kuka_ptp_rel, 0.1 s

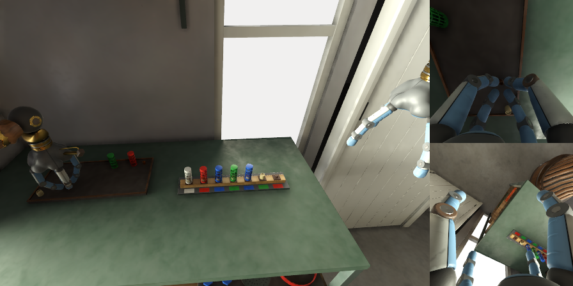R joints 70 105 -75 100 107 -101 -56, 628 -439 312, 0 0 -100, 0 100 0, 195, tips 0 -110 179, 109 0 179, 0 109 179, -109 0 179. L joints 81 81 -87 92 81 -94 65, 609 640 52, 0 0 -100, -58 -82 0, 23, tips 0 22 179, 21 0 179, 0 -21 179, -21 0 179. Torso joints 254. Base. Camera 122 10 662, 79 8 -61, 10 -99 0

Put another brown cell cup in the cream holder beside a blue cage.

L: PTP_REL {A1 0.01, A2 -0.42, A3 -0.26, A4 -0.09, A5 -0.43, A6 0.27, A7 -0.07}
L: GRIP(23.5)
